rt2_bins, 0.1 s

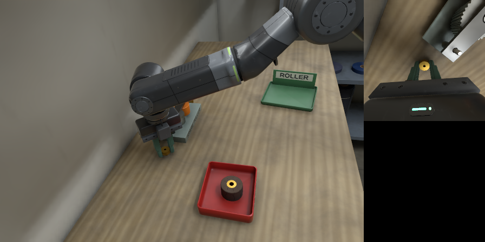R 762 164 16, 1 0 -100, -71 -70 0, 25. Base. Camera 461 625 526, 36 -71 -61, -93 -35 -14

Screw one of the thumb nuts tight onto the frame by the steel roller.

0 128 128 138 128 128 135 255 128 128 128
